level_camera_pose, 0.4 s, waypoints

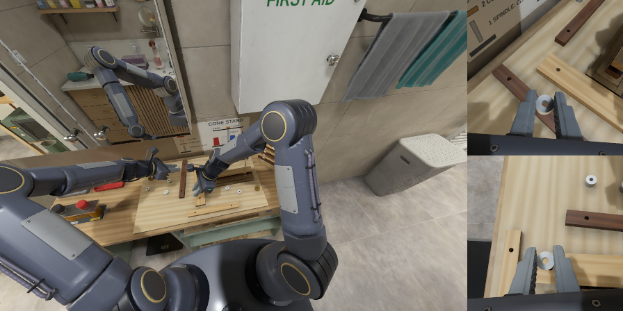R -170 635 329, -55 82 -18, -32 -1 95, 18. L -284 626 450, 50 69 52, 72 0 -70, 19. Base. Camera 743, 0 76 65, 100 0 0
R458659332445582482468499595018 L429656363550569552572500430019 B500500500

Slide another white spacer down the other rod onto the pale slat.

R489643345443582491484500599010 L458633355562570535550500413011
